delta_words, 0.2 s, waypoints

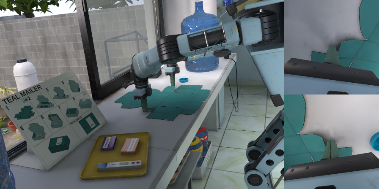R 138 503 1655, -2 100 -3, 44 4 90, 0. L -43 504 1286, 2 100 1, 44 -2 90, 0. Base. Camera 524, -4 31 95, 99 11 0

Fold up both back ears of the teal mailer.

R left 13 up 19 near 24 tipaway 0 open 5 L right 11 up 20 away 26 tipaway 0 B501501500
